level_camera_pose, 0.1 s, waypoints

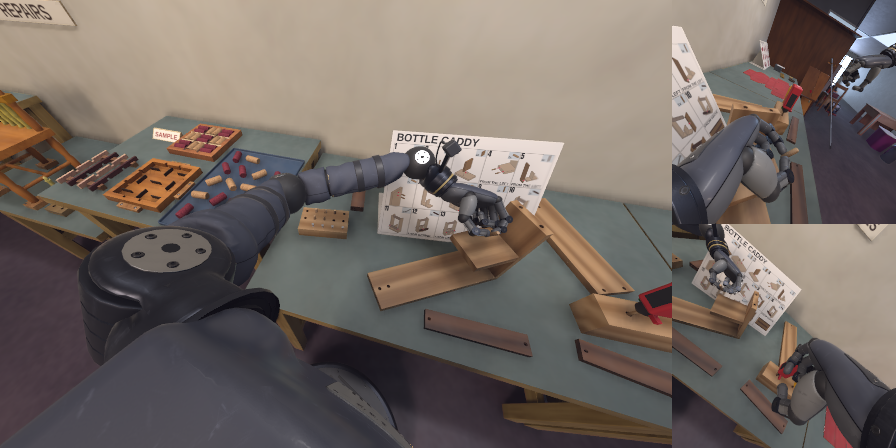R 528 259 35, -1 100 3, 14 -2 99, 7, tips 17 31 106, 18 62 107, 7 44 74, -10 41 66, -21 39 60. L 321 376 269, 16 45 -88, -99 6 -15, 0, tips 18 -36 106, 19 -54 107, 7 -45 65, -10 -42 57, -22 -41 52. Base. Head 40 51. Camera 569, 0 77 63, 100 0 0
R632565259499600503514498599007t500500500i500500500m500500500r500500500l500500500 L580594317516545412401506485000t500500500i500500500m500500500r500500500l500500500 B500500500 E500500

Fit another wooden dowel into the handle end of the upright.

R626567268497600505505495600007l501500499 L587591313521532408402500478000t500496498i501504498l501501501 E495501
